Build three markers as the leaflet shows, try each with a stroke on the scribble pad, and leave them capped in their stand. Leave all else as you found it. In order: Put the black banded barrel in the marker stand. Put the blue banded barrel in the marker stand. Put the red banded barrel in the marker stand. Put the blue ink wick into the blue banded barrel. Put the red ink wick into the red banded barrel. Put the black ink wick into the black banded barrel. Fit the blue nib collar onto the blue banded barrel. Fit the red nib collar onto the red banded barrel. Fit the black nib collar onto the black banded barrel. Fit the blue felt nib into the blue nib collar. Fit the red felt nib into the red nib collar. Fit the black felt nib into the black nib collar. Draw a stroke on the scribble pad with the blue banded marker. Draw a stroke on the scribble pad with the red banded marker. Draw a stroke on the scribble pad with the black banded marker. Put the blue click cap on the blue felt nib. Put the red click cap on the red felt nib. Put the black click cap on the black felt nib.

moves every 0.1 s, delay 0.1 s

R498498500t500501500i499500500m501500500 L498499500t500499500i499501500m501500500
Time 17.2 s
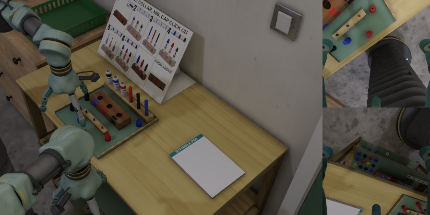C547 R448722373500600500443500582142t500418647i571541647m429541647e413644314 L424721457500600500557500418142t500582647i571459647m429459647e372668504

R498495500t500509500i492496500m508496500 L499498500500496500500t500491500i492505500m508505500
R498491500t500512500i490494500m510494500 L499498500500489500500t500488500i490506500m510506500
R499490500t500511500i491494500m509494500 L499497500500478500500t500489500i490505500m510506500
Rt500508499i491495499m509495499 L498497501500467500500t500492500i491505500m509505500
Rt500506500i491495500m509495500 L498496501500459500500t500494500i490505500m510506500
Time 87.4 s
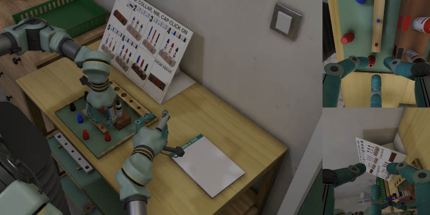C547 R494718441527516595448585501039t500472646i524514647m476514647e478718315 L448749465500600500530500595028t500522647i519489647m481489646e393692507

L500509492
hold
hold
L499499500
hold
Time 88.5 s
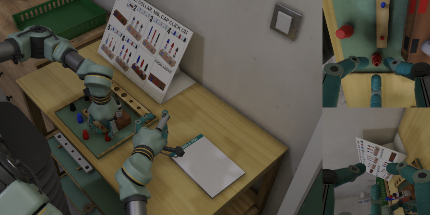C547 R494718441527516595448585501039t500472646i524514647m476514647e478718315 L449755462500600500532500595028t500522647i519489647m481489646e394696505

L499514499
L499508499
hold
hold
Lt500496500i496502500m503502500
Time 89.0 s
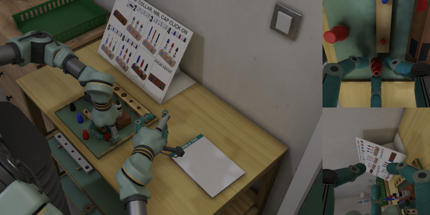C547 R494718441527516595448585501039t500472646i524514647m476514647e478718315 L449761461500600500532500595028t500522647i519489647m481489646e393700504

Lt500495500m504502500
Lt500495500i495503500m504502500
Lt500495500i495503500m504502500
Lt500495500i495503500m504502500
Lt500495500i495503500m504503500
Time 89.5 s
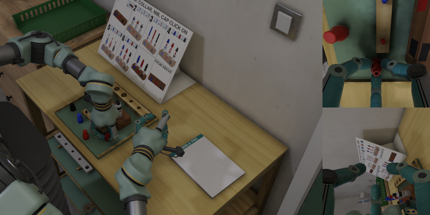C547 R494718441527516595448586501039t500472646i524514647m476514647e478718315 L449761461500600500532500595016t500516647i514492647m486491647e393700504

Lt500499500i499501500m500501500
Lt500496497i494504496m505503497
Lt500491495i489507493m511506494
Lt500489494i486508491m514508492
hold
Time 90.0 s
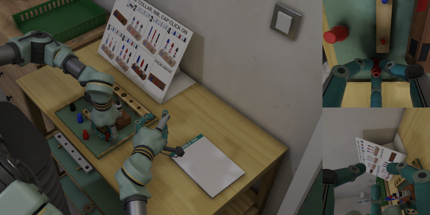C547 R494718441527516595448585501039t500472646i524514647m476514647e478718315 L449761461500600500532500595012t500514646i512493646m487493646e393700504

hold
L498491501
L498482503
L499469509
L499461515
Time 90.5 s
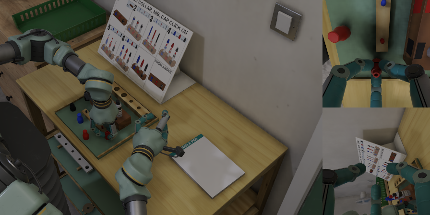C547 R494718441527516595448585501039t500472646i524514647m476514647e478718315 L449758462500600500532500595011t500513646i511493646m487493646e393699505

L498457526
L498458536
L497462544
L498465547
L498469546
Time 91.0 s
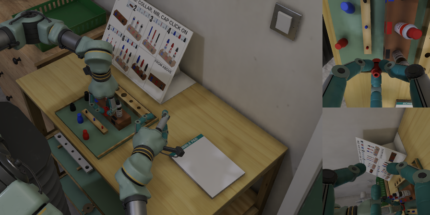C547 R494718441527516595448586501039t500472646i524514647m476514647e478718315 L449739478500600500532500595011t500513646i511493646m487493646e387683513

L498473543
L498482533
L498490524
L498496512
L498498506
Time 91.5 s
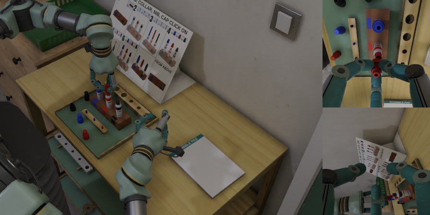C547 R494718441527516595448586501039t500472646i524514647m476514647e478718315 L448732492500600500532500595011t500513646i511493646m487493646e382677516

hold
hold
hold
L498504500
L498509500
L498514501
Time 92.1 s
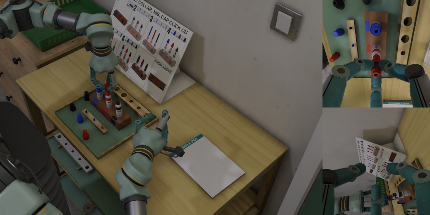C547 R494718441527516595448586501039t500472646i524514647m476514647e478718315 L448733493500600500532500595011t500513646i511493646m487493646e382677517

L498515500
L498514500
L498512500
L499510500
L499509500
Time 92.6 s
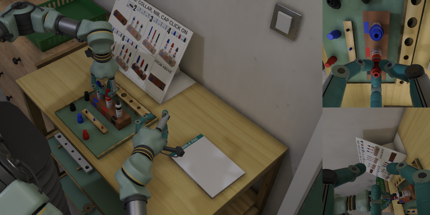C547 R494718441527516595448586501039t500472646i524514647m476514647e478718315 L448739493500600500532500595011t500513646i511493646m487493646e382681516

L499510500i489507493m513507492
L498513500i488507493m511507493
L498513501
hold
hold
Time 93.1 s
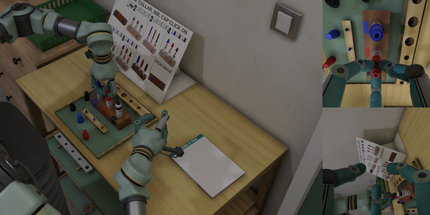C547 R493718441527516595448586501039t500472646i524514647m476514647e478718315 L448740493501600500532499595010t500513646i511494645m489493645e382682516

hold
hold
L498507500t500492496i490506495m509506495
L498503500t500498498i497501498m503502498
L498500500t500506500i505497501m495497501
L498499500t500508501i509495502m492496502
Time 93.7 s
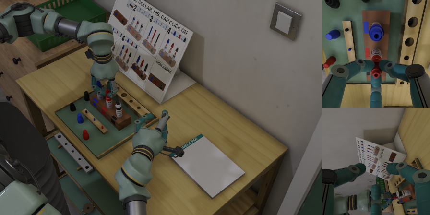C547 R494718441527516595448586501039t500472646i524514647m476514647e478718316 L448740493500600500532500595010t500514646i511494645m489493645e382682516

L498498500t500508502i510494503m491495503
L498495500t500504501i509495503m494497502
L498488500i503498501m498499501
L498479500i499500500
L496469500
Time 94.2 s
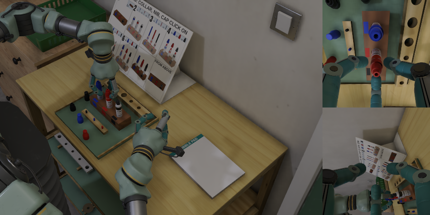C547 R494718441527516595448585501039t500472646i524514647m476514647e478718315 L448739493500600500532500595030t500522647i521488647m480489647e382681516

L491465500e496482503
L479477502
L466497504
L454516507
L449526507
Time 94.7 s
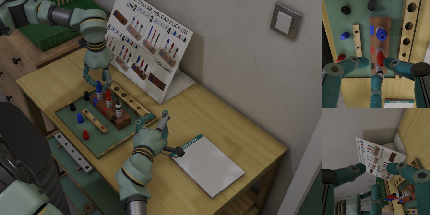C547 R494718441527516595448585501039t500472646i524514647m476514647e478718315 L442729493500600501532499595029t500522647i519489647m480489647e377675519

L447530507
L447531506
L452533506
L459534505
L473531503
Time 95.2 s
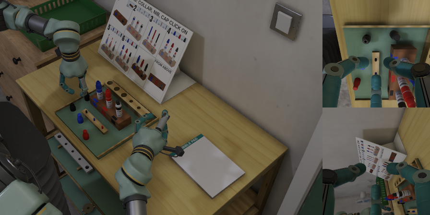C547 R494718441527516595448586501039t500472646i524514647m476514647e478718315 L420742497500600500532499595029t500522647i519489647m480489647e356685526

L485525501
L495514500
hold
hold
hold
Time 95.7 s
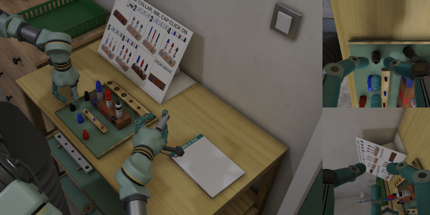C547 R494718441527516595448586501039t500472646i524514647m476514647e478718315 L413752498500600500532500595029t500522647i519489647m480489647e349690526

L498508499
L499517499
L499524498
L500522499
L499515499
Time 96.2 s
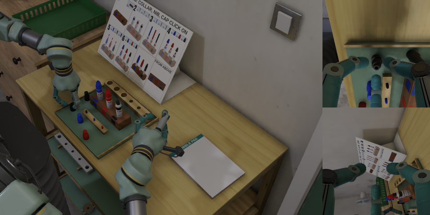C547 R494718441527516595448586501039t500472646i524514647m476514647e478718315 L413759497500600500532500595029t500522647i519489647m480489647e349695525

hold
hold
Lt500496500i496503500m505503500
Lt500495500i495503500
Lt500495500i495503500m506503500
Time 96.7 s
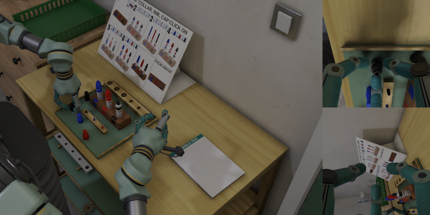C547 R494718441527516595448586501039t500472646i524514647m476514647e478718315 L413761497500600500532500595022t500519647i516490647m483490647e349696525

Lt500495500i495503500m506503500
Lt500495500i495503500m506503500
Lt500495500i495503499m506504499
Lt500497498i495503497m505503497
Lt500493496i490506494m510506494
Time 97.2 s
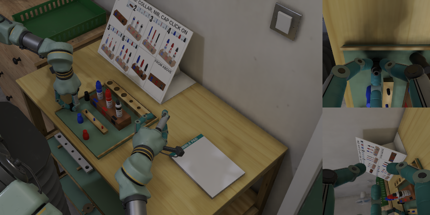C547 R494718441527516595448586501039t500472646i524514647m476514647e478718315 L413761497500600500532500595013t500515648i513493648m488493648e349696525

Lt500489494i486508491m514509490
Li486508491m515508490
Lm514508492
Li487507492
hold
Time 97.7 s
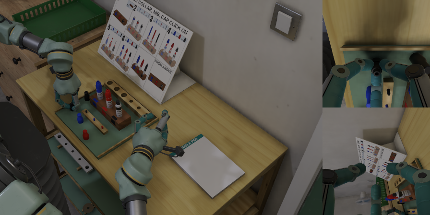C547 R494718441527516595448586501039t500472646i524514647m476514647e478718315 L413761497500600500532500595011t500515647i512494646m488494647e349696525

hold
hold
hold
L500499499
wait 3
L499490500
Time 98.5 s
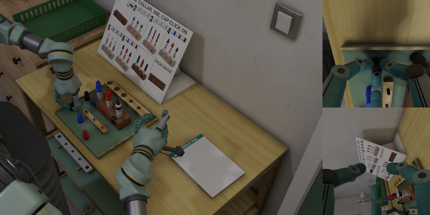C547 R494718441527516595448586501039t500472646i524514647m476514647e478718315 L413761497500600500532500595011t500515647i511493646m488494647e349696525

L500479499
L503462498
L509451496
L522448492t500489494i488508493
L535453487
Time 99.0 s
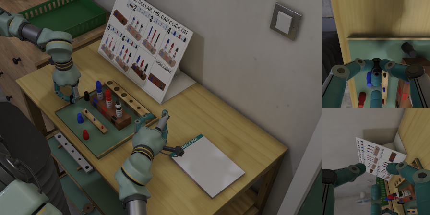C547 R494718441527516595448586501039t500472646i524514647m476514647e478718315 L415748496500600500532499595011t500515647i511493646m488494647e351690526

L547464483
L554473480
L558478479
L558481479
L557483480
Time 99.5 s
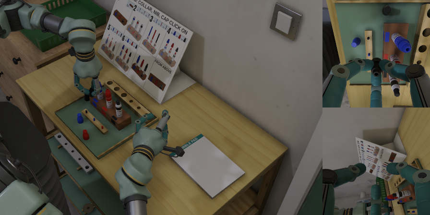C547 R494718441527516595448585501039t500472646i524514647m476514647e478718315 L438734488500600500532500595011t500514646i512493646m488493647e373680521

L552488481
L540495485
L526503490
L512504496
hold
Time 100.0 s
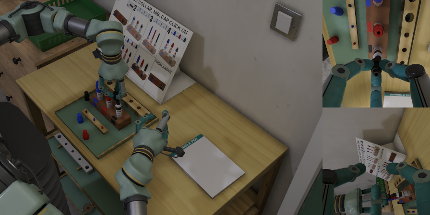C547 R494718441527516595448585501039t500472646i524514647m476514647e478718315 L457732481499600500532500595011t500514646i512493646m488493647e392676510

hold
hold
hold
L499504499
L499509499
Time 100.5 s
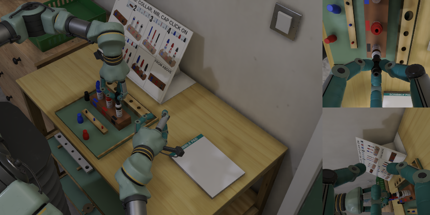C547 R494718441527516595448586501039t500472646i524514647m476514647e478718315 L458732482500600500532500595011t500514646i512493646m488493647e393677509

L499514499
L499515499
L498514500
L498511500
L498510500m515508491
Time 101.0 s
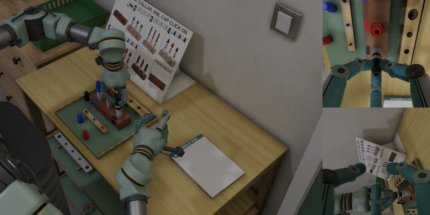C547 R494718441527516595448585501039t500472646i524514647m476514647e478718315 L458738481500600500532500595011t500514646i512493646m488493647e393681509

L499509500
L498510500
L498513500t500491496i487507493m512508493
hold
L499513501
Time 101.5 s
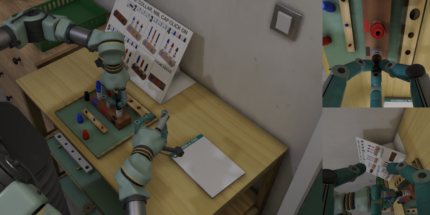C547 R493718441527516595448586501039t500472646i524514647m476514647e478718315 L458740481501600500532499595009t500514646i511494645m490494646e393682509

hold
hold
hold
L498508500t500491496i489506494m511506494
L498503500t500498498i497501498m503501497
L498501500t500505500i505496500m494496500
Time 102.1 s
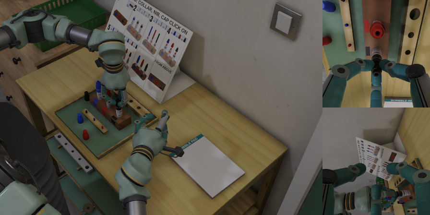C547 R494718441527516595448586501039t500472646i524514647m476514647e478718316 L458740481500600500532500595009t500514646i511494645m490494646e393682509

L498499500t500507500i508495501m491495501
L498498500t500507501i510494502m490494502
L498495500i509495503
L498488500i503498502m498499501
L497481499t500496500i497502500m504502500
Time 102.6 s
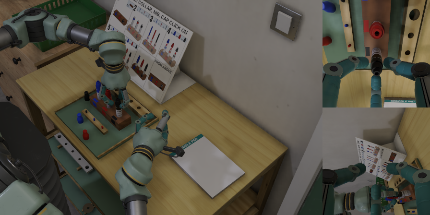C547 R494718441527516595448585501039t500472646i524514647m476514647e478718315 L458739481500600500532500595030t500522646i521488647m480488647e393681509

L493479500i495503500
L485483500t500495500i495503499m505503500
L472497500t500499500i499501500m501501500e483505512
L460512499t500496499i495503498m505503498
L451524499t500498500i497501500m502501500
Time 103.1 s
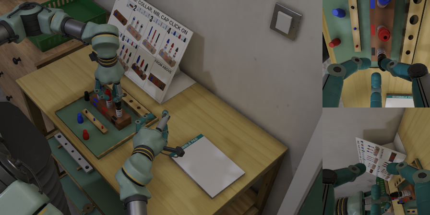C547 R494718441527516595448585501039t500472646i524514647m476514647e478718315 L452734481500600501532499595020t500518646i516491647m485491647e390678511

L450529500t500497499i496502498m504503498
L460535500t500500501i500500501m500500501
L475540499t500497499i496502498m504502498
L489537499t500501501i502499501m499499501
L496528500i501500501m498499501
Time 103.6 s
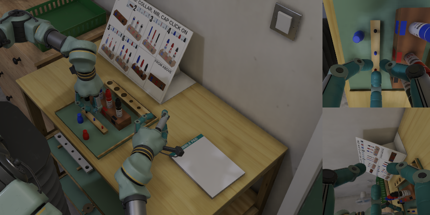C547 R494718441527516595448586501039t500472646i524514647m476514647e478718315 L435749481500600500532500595011t500514646i512493645m489494645e376689518

L498515500
hold
hold
L499499500
hold
L499500500
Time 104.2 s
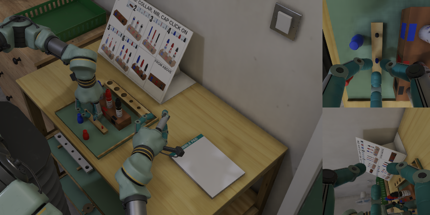C547 R494718441527516595448586501039t500472646i524514647m476514647e478718315 L435755481500600500532500595015t500516647i514493647m487492647e375694517

L499506500
L499513500
L499516500
L499514500
L499508500
